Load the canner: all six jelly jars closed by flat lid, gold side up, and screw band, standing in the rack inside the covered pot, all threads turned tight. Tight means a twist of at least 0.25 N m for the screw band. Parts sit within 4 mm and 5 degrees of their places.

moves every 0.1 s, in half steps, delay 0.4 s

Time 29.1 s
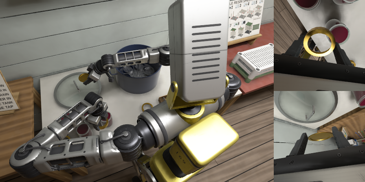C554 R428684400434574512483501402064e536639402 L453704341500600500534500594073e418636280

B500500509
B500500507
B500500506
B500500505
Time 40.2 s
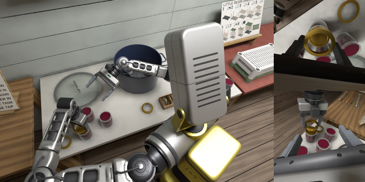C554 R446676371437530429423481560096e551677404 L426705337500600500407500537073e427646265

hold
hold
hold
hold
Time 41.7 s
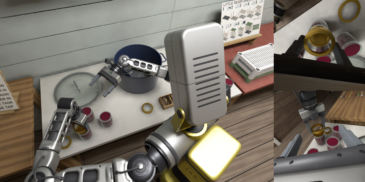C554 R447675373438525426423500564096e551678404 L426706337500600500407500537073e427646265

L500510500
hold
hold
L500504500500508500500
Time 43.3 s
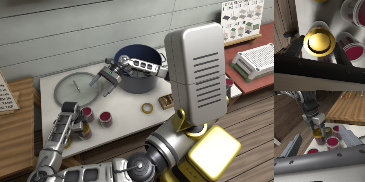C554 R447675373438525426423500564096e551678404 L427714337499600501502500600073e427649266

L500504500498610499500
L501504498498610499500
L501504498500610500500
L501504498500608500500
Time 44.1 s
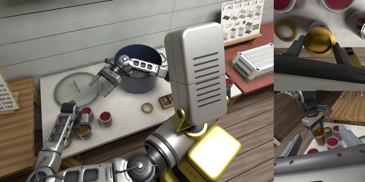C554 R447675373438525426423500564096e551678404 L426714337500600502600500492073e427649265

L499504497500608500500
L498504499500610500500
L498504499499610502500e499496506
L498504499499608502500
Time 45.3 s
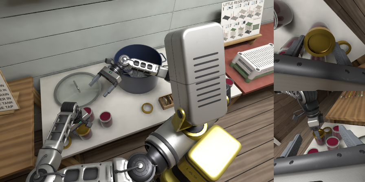C554 R447675373438525426423500564096e551678404 L426715338501600499426500433073e427648267

hold
hold
L501492498
R499498502498498499500 L501476498
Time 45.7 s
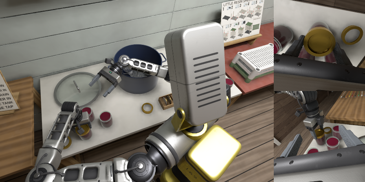C554 R447675373438525426423500564096e551678404 L426715338500600499404500473073e427648267

R499498502 L499436502500496500500
L500400504500490500500
L504378511500468500500
L506368516501442503500e501450516
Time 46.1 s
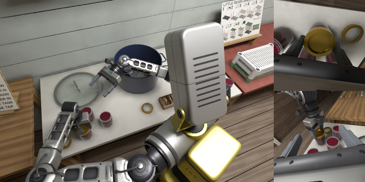C554 R447676373438525425423500564096e551678404 L426714337500600499403500475073e427647267

L510366522501416503500e503444526
L510374527502400501500e505446531
L511404527502392501500
L511434527501390503500
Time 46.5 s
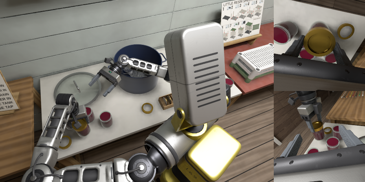C554 R447675374439524425423501563096e550678404 L427696338501600498407500464073e427642267

L511466527502390501500
L511486527502388501500
L511498525500388500500e505484522
L512498526502390501500e506482520
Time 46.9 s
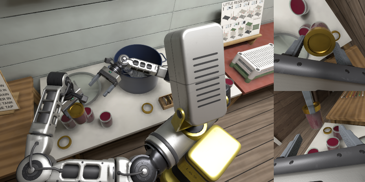C554 R447675374439524425423501563096e550678404 L429669344500600499462499407073e428629275

L511496527502390501500e506486520
L512498526502390501500e505488522
R497500496 L510498527502390501500e507484523
R492504489 L511496525502392501500
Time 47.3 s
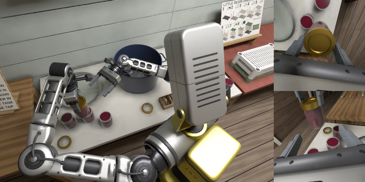C554 R447675374439524425423501563096e550678404 L431667350500600499544499410073e429626280

R477510469 L510496522501404498500
R460516448 L508498517501424498500
R448520436 L505498509500454500500
R448520436 L503496504500478500500
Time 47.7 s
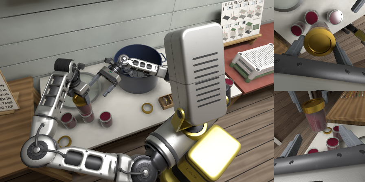C554 R447675373439524425423501563096e550678403 L434667355500600501593500462073e430624284

R463514452 L501496503
R481508475500500500473
R493504492
hold
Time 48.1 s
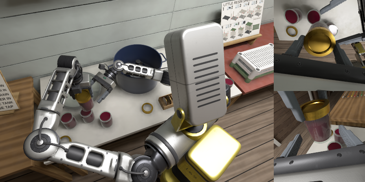C554 R439679364439524425422501563096e543678398 L435667359500600501598500518073e431623287

hold
R501500498502500501497
hold
L500496500500498500500
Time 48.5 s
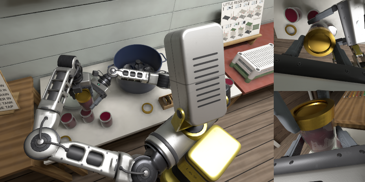C554 R433681357439524425422501563070e538678394 L435667359500600501598499521073e432623288

R500498500500500500500 L500496500
hold
R500500500
hold
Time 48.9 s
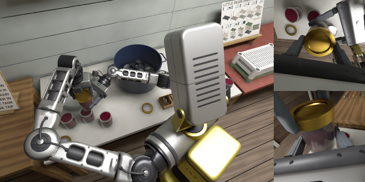C554 R433681357439524425422500563070e538678394 L435667359500600501598500521073e432623288

L500498500500502500500
L500498500500506500500
L500498500500516500500
L501496498500542500500
L500496500500568500500
L500498500500586500500
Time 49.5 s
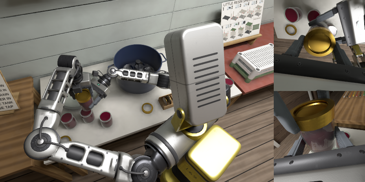C554 R433681357439524425423501563070e538678394 L435667359500600500598500520073e432623288

L500498500500596500500e499504502
L500498500501602498500
L500496500501602498500
L500498500501602498500
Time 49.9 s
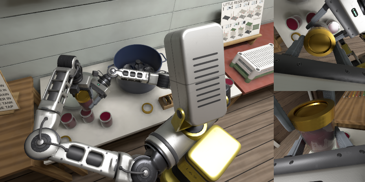C554 R433681357439524425423500563070e538678394 L435667359501600500597500474073e431624288

L500498500500602500500
L502496501500604500500e500502504
L502496501500604500500
L501496503501602498500
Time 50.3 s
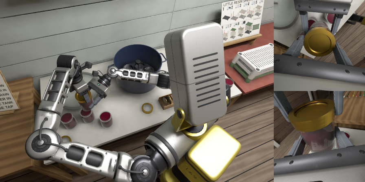C554 R433681357439525425423500563070e538678394 L435667359501600500560499420073e431626288

L501498503501600498500
L502498501501594498500
L502496501500584500500e501500503
L502496501500564500500
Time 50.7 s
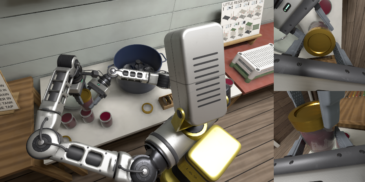C554 R433681357439524425423500563070e538678394 L435667359501600499477499403073e430628290

L502496501500546500500
L501496498500534500500
R504500497500496500507 L501496498498526499500
R504500497500494500505 L501496498500522500500
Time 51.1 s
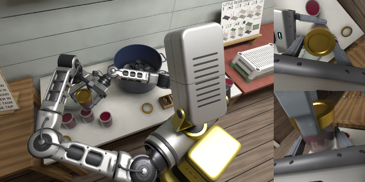C554 R433681357438524425423500564071e538678394 L435667360501600499429500430073e430629290

R503500499500494500507 L501498498500518500500
R503498499500496500500
R503498499500496500505 L500496500500508500500
hold
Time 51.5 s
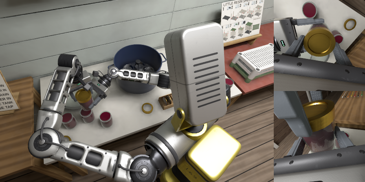C554 R433681357437524426424500565072e539678394 L435667360501600499416500446073e430629291

hold
hold
hold
R503498499500498500524 L500498500499504502500
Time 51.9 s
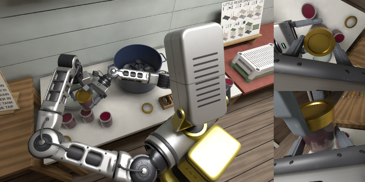C554 R433681357438524426423500564071e539678394 L435667360501600499413500451073e430629290

hold
R503498499500496500500
R503500504
R507498510
R516494518 L502496501501498498500
R531486537
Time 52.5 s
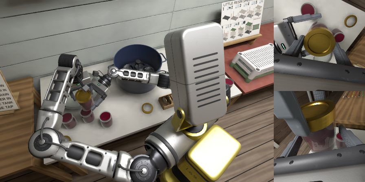C554 R434681357438524425423500564095e539678394 L435667360500600498412499453073e430629291

R545482554 L500496500500496500500
R552484553 L494496504499482502500
R559488539500500500480 L485496508499462502500
R576492516 L475498517500434500500
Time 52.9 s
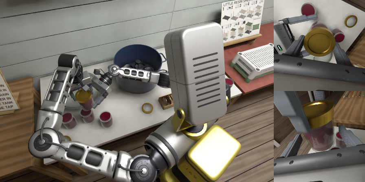C554 R436680360439524425422500563095e540678395 L435667360501600499412500453073e430629291

R591496498 L467498522502412501500
R589500489 L463496527501400503500e510488522
R577500487 L460496528501396503500e511488523
R548498492 L460496528502394501500e511492527
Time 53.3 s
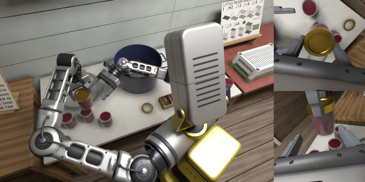C554 R451676370439525425423500563075e554680405 L432667362501600498430499429073e431629293

R521500497 L461496526502394501500e512494530
R505500498 L461496526502394501500e513494533
L461496526500394500500e518494537
L464498525500402500500
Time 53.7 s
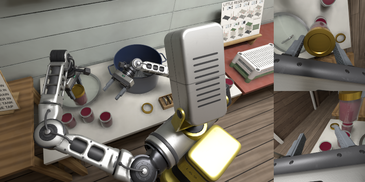C554 R467676368438525425423500564075e570684408 L423667368501600499500499400073e433627298

L470498521499416502500
L481496513501444503500
L490496507502470501500
L495496502
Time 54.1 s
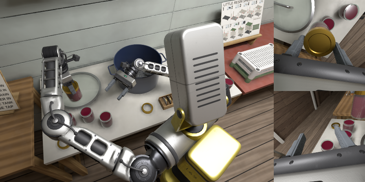C554 R467676368439525425423500563075e570684408 L416667373501600500565499424073e436626304

L499496502500498500500
hold
L501496498
hold
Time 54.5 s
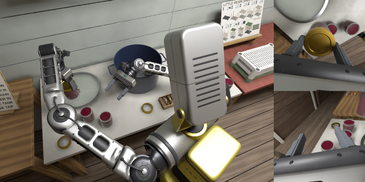C554 R467676368439525425422500563075e570684408 L412667376501600501588500452073e438626309

hold
B500500498
B500500491
B500500479
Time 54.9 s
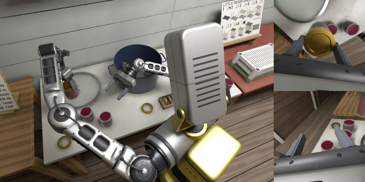C554 R467676368439525425422500563075e570684408 L412667376500600501588500452073e439626310

R502500501 L504496502 B500500465
L503496504 B500500453
R504500502 B500500443
L502498501 B500500435
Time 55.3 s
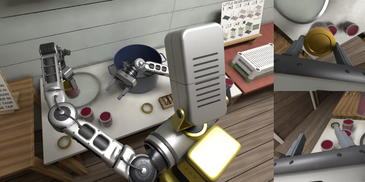C554 R469676370437525427424500565075e573684408 L414667380501600501586500450073e439626313

B500500430
L502496501 B500500427
B500500426
B500500428
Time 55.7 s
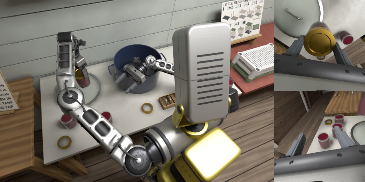C554 R482676383425525438436500577075e591684403 L429667402501600501577500436073e443626332

R500498500 B500500432
B500500439
B500500448
L499496497 B500500460
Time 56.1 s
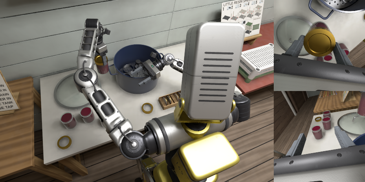C554 R500676395415524454453500588075e608684395 L452667424501600500563500422073e450626350

R498500499 B500500472
L496496498 B500500485
R496500498 L496498498
hold
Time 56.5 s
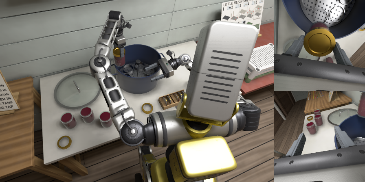C554 R517676403408524470469500595075e624684382 L475667440501600500548500412073e461626369

hold
hold
hold
hold
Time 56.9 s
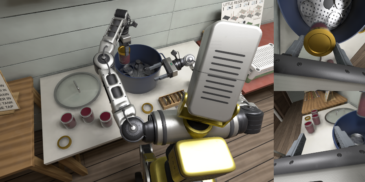C554 R521676404407524473473500596075e628684379 L480667442501600500544500410073e464626373

R505502498501500498500
R515510496503500495500
R537528491505498485500
R560550486509496476500
R576572483512494470500
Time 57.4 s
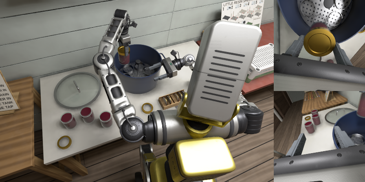C554 R521676404407525473473500596075e629684378 L480667442501600500544500410073e464627373

R584586480511494467500
R589592480512494466500
R587590479512494466500
R582584481510494469500
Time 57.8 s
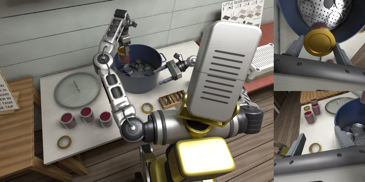C554 R533687401413541473470499595075e638681375 L480667442501600500544500410073e464627373

R570572486508494473500
R546548491505496480500
R523524493502498490500
R510508498
